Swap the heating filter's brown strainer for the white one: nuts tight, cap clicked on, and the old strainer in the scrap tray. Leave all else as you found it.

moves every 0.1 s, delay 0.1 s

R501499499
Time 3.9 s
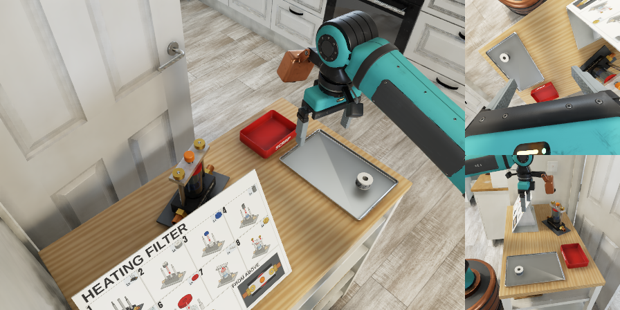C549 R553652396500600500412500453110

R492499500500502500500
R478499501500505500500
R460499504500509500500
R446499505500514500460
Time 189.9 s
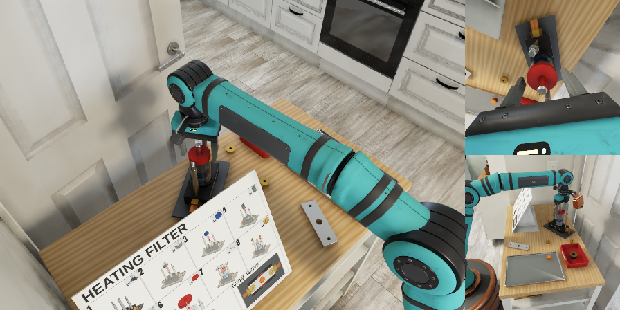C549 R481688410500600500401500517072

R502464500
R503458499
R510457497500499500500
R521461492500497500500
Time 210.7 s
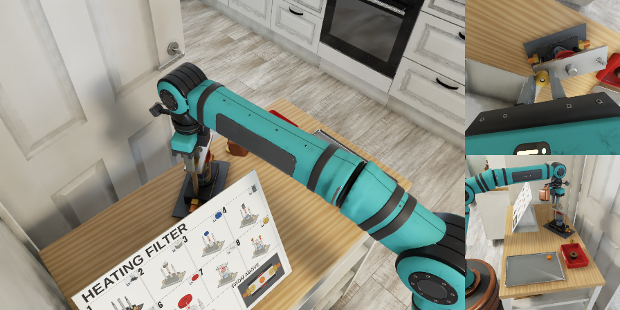C549 R479681397500600500530500595027

hold
hold
R501498499500497500500
R501498499500479500500
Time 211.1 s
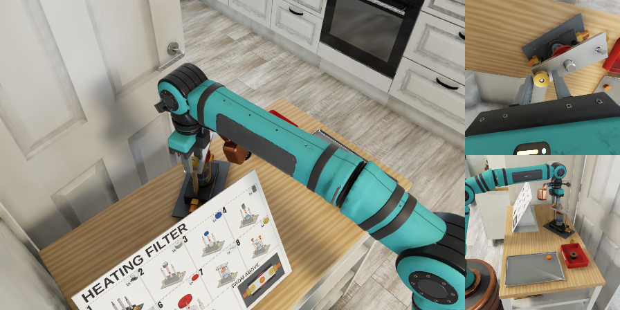C549 R479681397500600500541500591038

R501498499500457500500
R501498500500439500500
R501498500500430500500
R501498500500428500500
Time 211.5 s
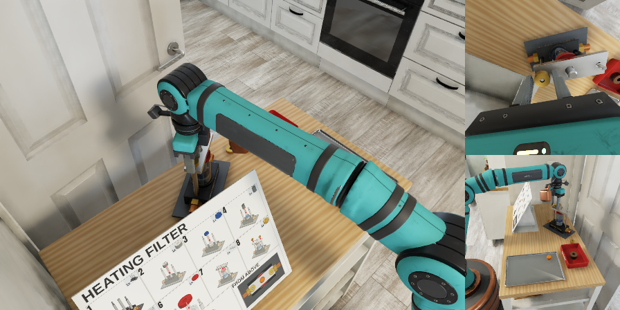C549 R479681397500600500506500600038

R502498499500427500500
R502498499500427500500
R502498499500427501500
R501499500500427501500
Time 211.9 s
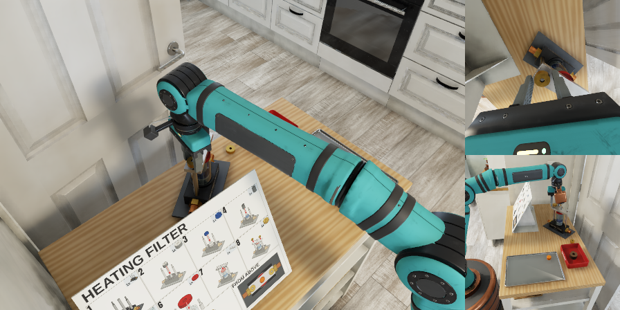C549 R479681397501600500431500573038

R501499500500427501500
R501498500500427500500
R501498499500428500500
R502498499500428500500
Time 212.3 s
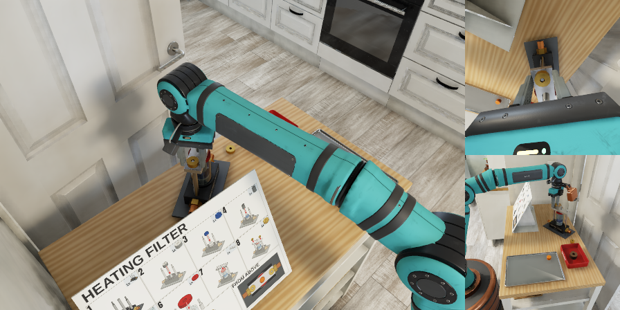C549 R479681397500600500400500500038

R502498499500428501500
R502498500500427501500
R501498500500427501500
R501499500500427501500
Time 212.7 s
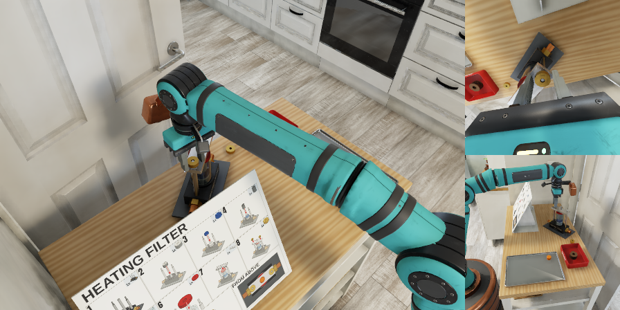C549 R479681397500600500431500427038

R501499499499427500500
R502498499499427500500
R502498500499427500500
R501498500500428500500
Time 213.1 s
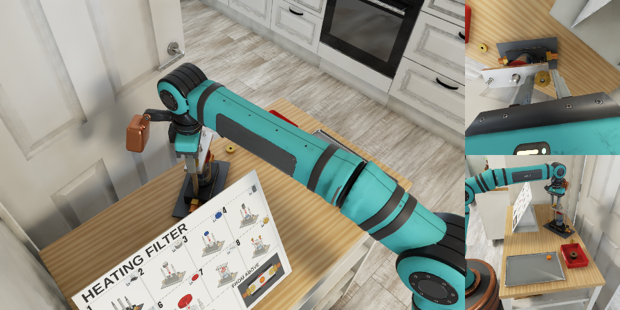C549 R479681397500600500506500400038

R501498500500428500500
R501498499500427500500
R501498499499427500500
R502498499499427500500
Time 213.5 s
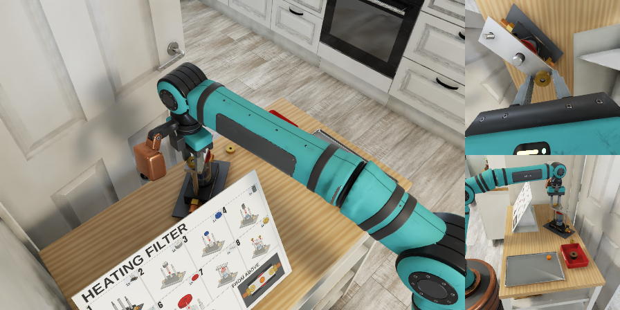C549 R478681397500600500577500436038

R501498500499427500500
R501499500500436500500
R501499500500452500500
R502499499500471500500
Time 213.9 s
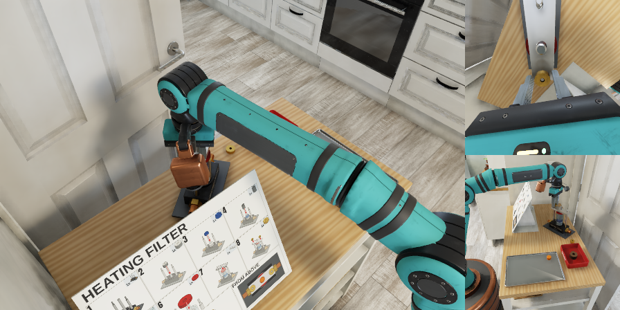C549 R478681397500600500599500511038

R502498499500486500500
hold
hold
hold
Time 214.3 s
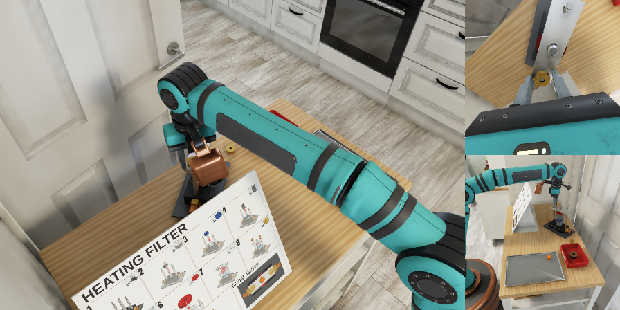C549 R479681397500600500593500536038

hold
R501499500500500500462
hold
hold
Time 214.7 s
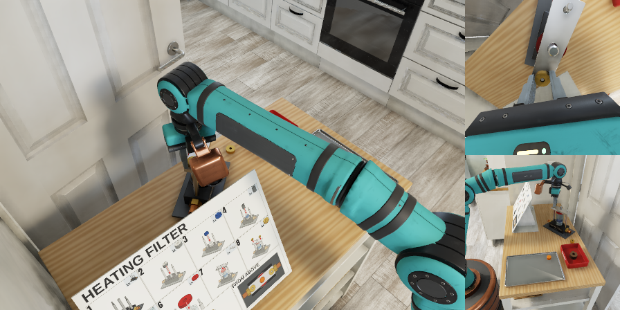C549 R478681397500600500593500536027

hold
R502499500500512500500
R502499500500533500500
R501499500500554500500
R501499500500567500500
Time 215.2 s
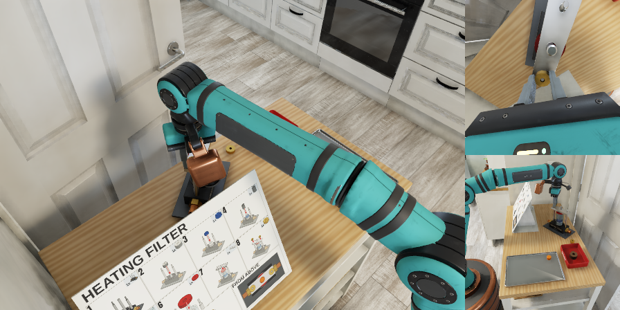C549 R478681397500600500597500526027

R501499500500571500500
R501499500500572500500
R501499500500572500500
R502499500500572500500
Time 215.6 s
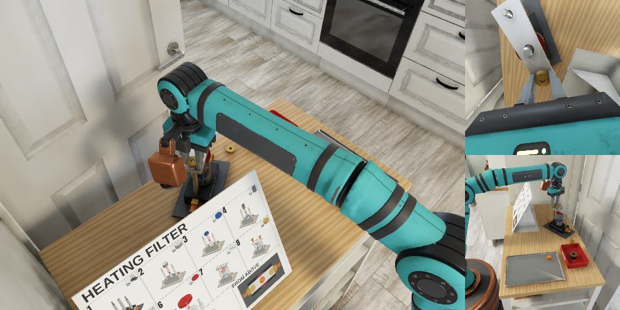C549 R478681397500600500588500453027

R502499500500572500500
R502499500500572500500
R501499500500572500500
R501499500500572500500
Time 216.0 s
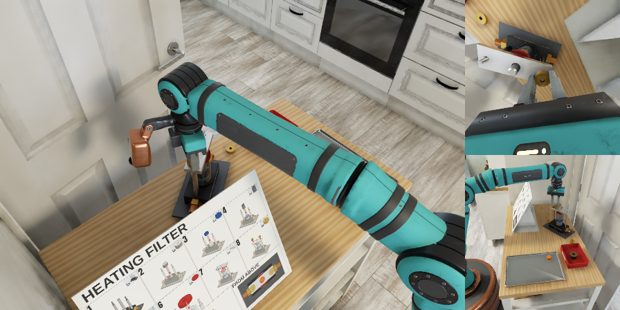C549 R478681397499600500527500404027

R501499500500572500500
R501499500500572500500
R501499500500572500500
R502499500500572500500
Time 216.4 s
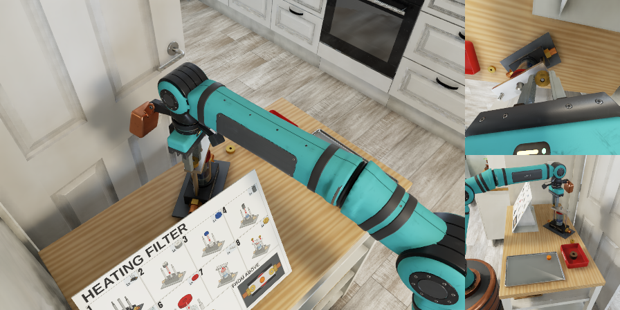C549 R478681397500600500449500414027

R502499500500572500500
R502499500500572500500
R502499500500572499500
R501499500500572500500
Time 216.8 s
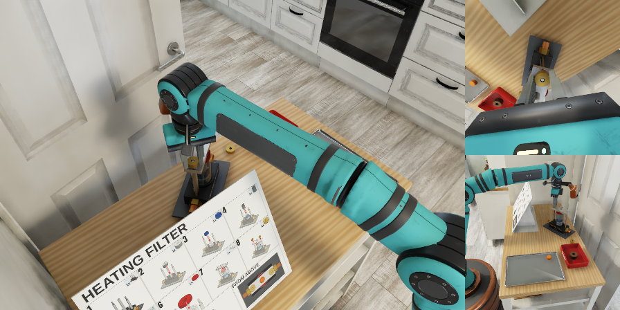C549 R478681397500600500403500477027

R501499500500572500500
R502499500500572500500
R502499500500572500500
R502499500500572500500
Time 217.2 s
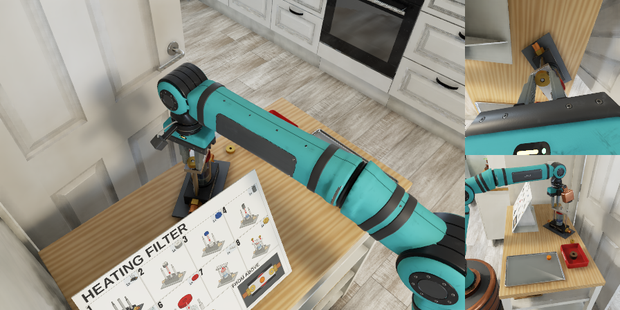C549 R478681397500600500416500555027

R502499500500572500500
R502499500500572500500
R502499500500571500500
R502499500500565500500
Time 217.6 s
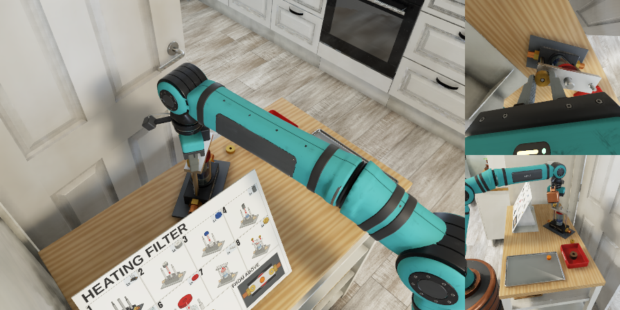C549 R478681397500600500482500598027

R502499500500545500500
R502499500500524500511
hold
hold
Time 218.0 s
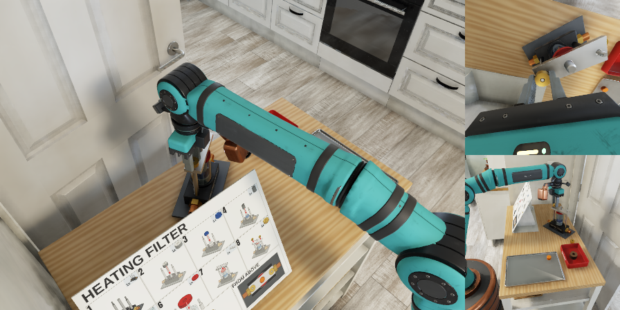C549 R479681397500600500539500592033

R501498499
R501498499500493500500
R501498499500473500500
R501498499499451500500
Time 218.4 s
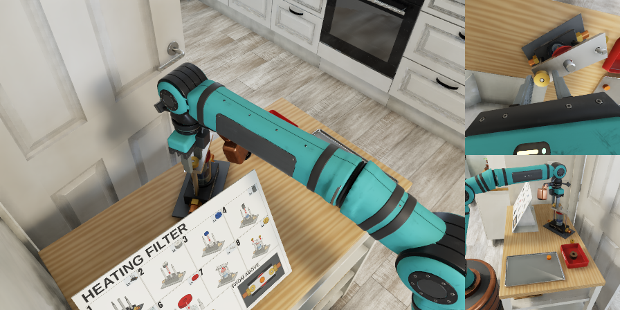C549 R479681397500600500539500592038

R501498499499435500500
R501498500500429500500
R502499500500427501500
R502499499500427501500
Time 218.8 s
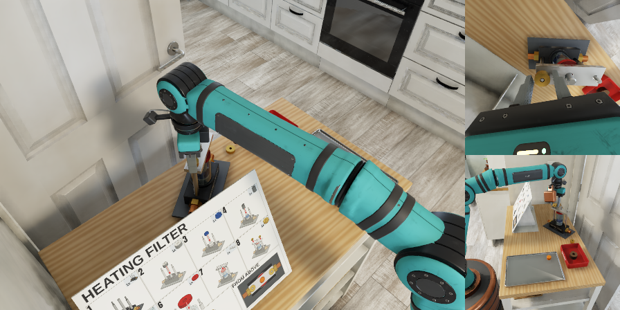C549 R478681397501600499480501598038

R502499499500427501500
R501498499501427500500
R501498500501427500500
R501498500500427500500
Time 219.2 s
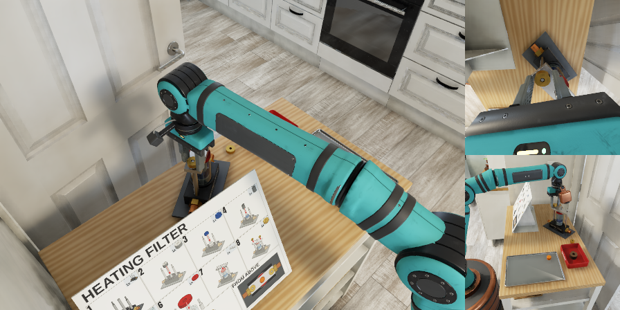C549 R479681397500600500415500552038

R502499500500428501500
R502499500500428501500
R502498499500428501500
R501498499500427501500
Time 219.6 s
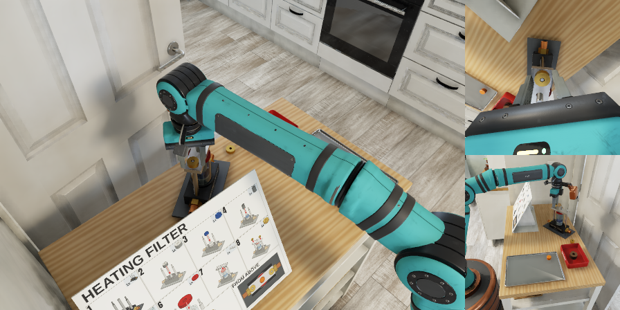C549 R479681397500600500403500474038

R501498499500427500500
R501499500500427500500
R502498500500427500500
R501499500499427500500
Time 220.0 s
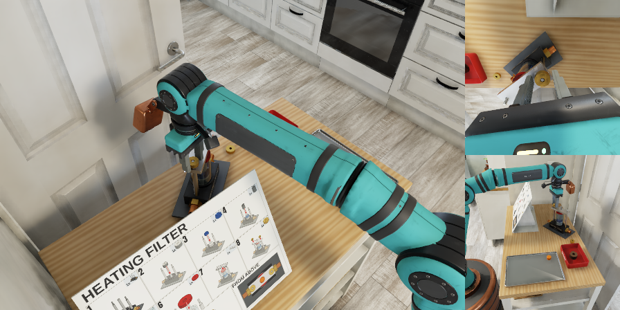C549 R478681397500600501453501412038

R501498500499427500500
R501499499499427500500
R502498499499428501500
R502498499499428501500
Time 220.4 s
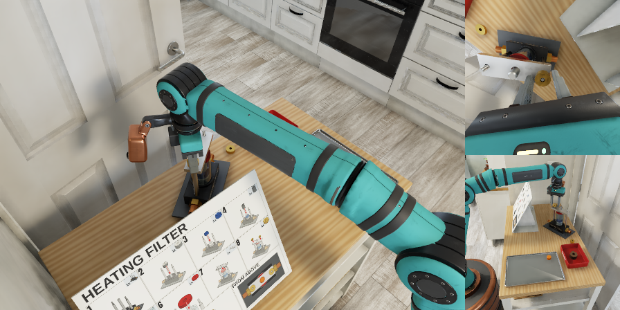C549 R478681397500600500532500405038

R502498500500428500500
R501499500500427500500
R501499500500427500500
R501499499500428500500
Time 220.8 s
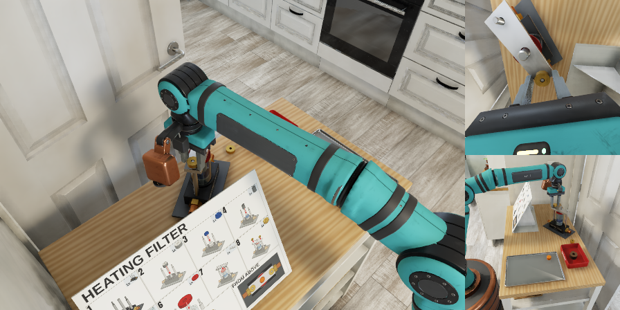C549 R479681397500600500591500458038

R501498500500441500500
R501498499500457500500
R501498500500476500500
hold
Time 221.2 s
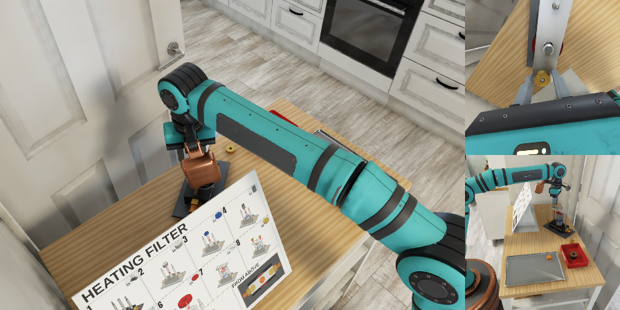C549 R478681397500600500596500527038

hold
R502499499
hold
R502499499500500500500
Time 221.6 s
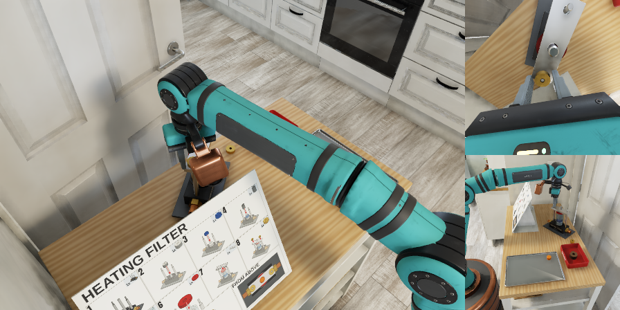C549 R478681397500600500593500536038

R501498499500500500462
hold
hold
hold
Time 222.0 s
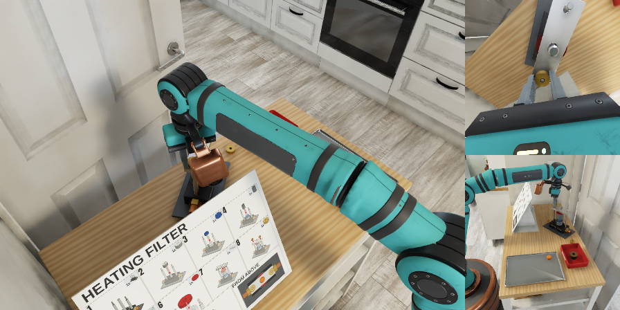C549 R478681397500600500593500536027

R502498500500508500500
R502498500500529500500
R502498500500550500500
R501499500500565500500
R501499500500570500500
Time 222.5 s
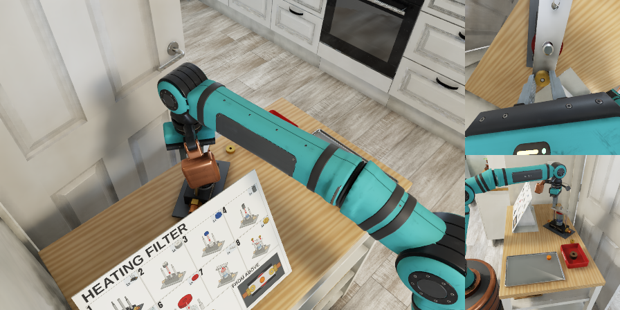C549 R478681397500600500599500513027

R501499500500571500500
R501499500500571500500
R501499500500572500500
R501498500500572500500
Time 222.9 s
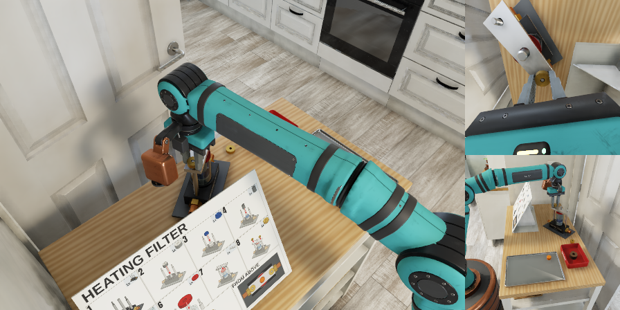C549 R478681397500600500579500439027

R501498500500572500500
R501498500500572500500
R501498500500572500500
R502499500500572500500
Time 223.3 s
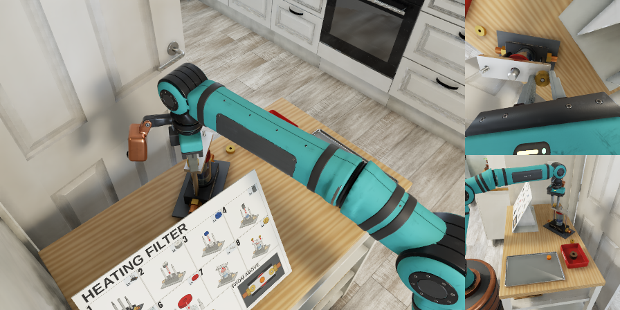C549 R478681397500600500511500401027

R502499500500572500500
R502499500500572500500
R501499500500572500500
R501499500500572500500
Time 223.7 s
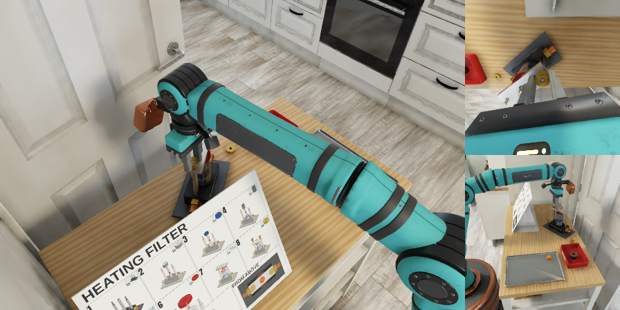C549 R478681397500600500436500424027

R501499500500571500500
R501499500500571500500
R501499500500572500500
R501498500500572500500
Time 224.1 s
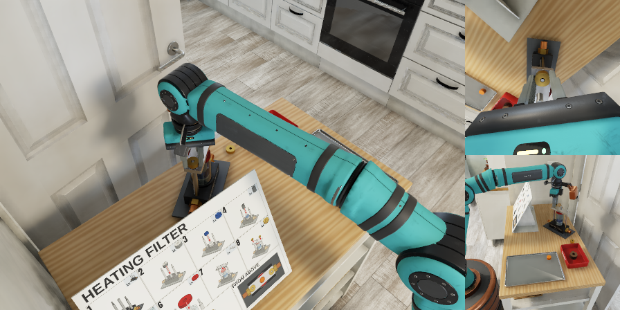C549 R478681397500600500400500493027

R502498500500572500500
R502498500500572500500
R502498500500572499500
R501498500500572499500
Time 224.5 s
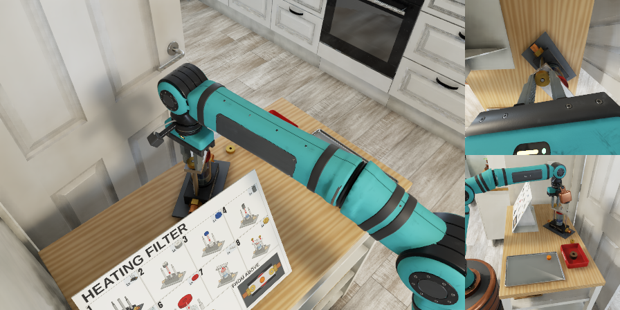C549 R478681397500600500426500567027

R501498500500572500500
R501499500500572500500
R501499500500568500500
R502498500500549500500
